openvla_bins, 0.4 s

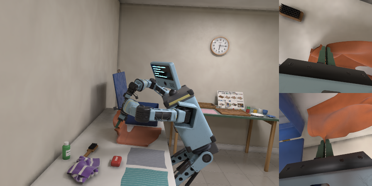R -159 116 1934, -48 86 17, -7 16 -99, 4. L -187 274 1629, -48 86 17, 6 -16 99, 4. Base. Camera 662, 6 -99 -16

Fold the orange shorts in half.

128 128 128 128 128 128 14 128 128 128 128 128 128 0 43 128 128
